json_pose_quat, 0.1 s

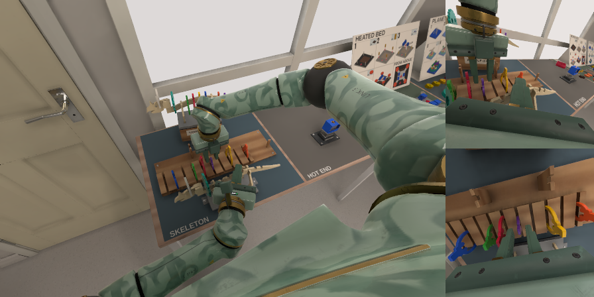R 480 -196 67, 0 0 -100, -9 -100 0, 24. L 365 -234 121, 77 -61 -15, -62 -78 0, 0. Base. Head -28 52. Camera 98 -35 643, 54 -29 -79, -48 -88 0
{"right": {"position": [0.480, -0.196, 0.067], "rotation": [0.001, -0.999, 0.043, 0.001], "gripper": 0.024}, "left": {"position": [0.365, -0.234, 0.121], "rotation": [0.213, 0.717, -0.251, 0.614], "gripper": 0.000}, "base": [0.000, 0.000, 0.000], "head": [-0.496, 0.906]}

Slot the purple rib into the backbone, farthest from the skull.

{"right": {"position": [0.481, -0.196, 0.065]}, "left": {"position": [0.365, -0.234, 0.114], "rotation": [0.211, 0.723, -0.253, 0.607]}}
